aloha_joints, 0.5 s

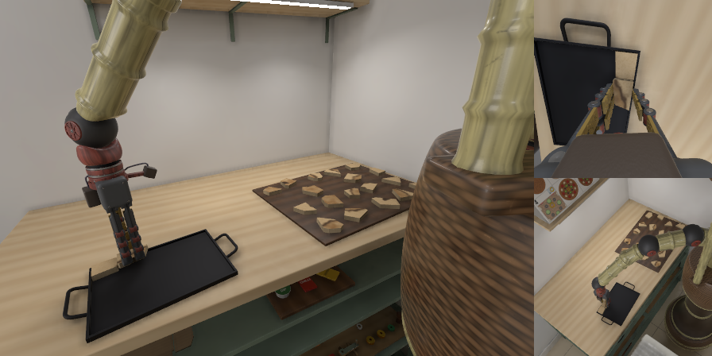R joints -72 61 20 56 0 43 -57, 258 709 41, 0 0 -100, 77 63 0, 37. Torso joints 410. Base. Camera -232 392 385, 93 -1 -36, -3 -100 -5
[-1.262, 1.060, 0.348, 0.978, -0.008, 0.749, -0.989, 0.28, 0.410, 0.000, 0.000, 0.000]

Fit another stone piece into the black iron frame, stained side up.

[-1.263, 1.080, 0.345, 0.963, -0.008, 0.746, -0.988, 0.23, 0.410, 0.000, 0.000, 0.000]
